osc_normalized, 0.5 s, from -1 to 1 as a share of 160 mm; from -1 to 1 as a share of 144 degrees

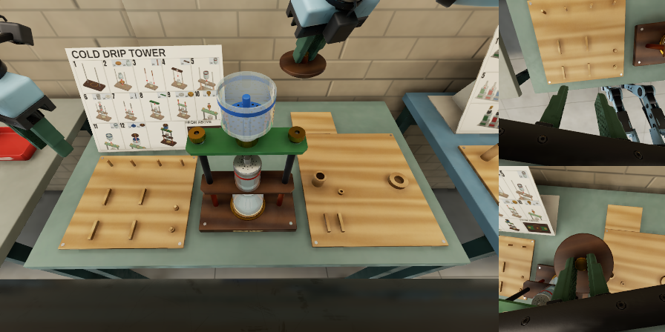R 582 -103 353, 39 14 -91, 34 -94 0, 16. L 416 321 294, 1 0 -100, -33 -94 0, 39. Base. Head 0 55. Camera 177 0 573, 57 0 -82, 0 -100 0

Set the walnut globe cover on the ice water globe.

[-0.481, 0.339, 0.403, 0.000, -0.001, 0.041, 1.00, 0.000, 0.000, 0.000, 0.000, 0.000, 0.000, 0.28, 0.000, 0.000, 0.000, 0.000, 0.000]
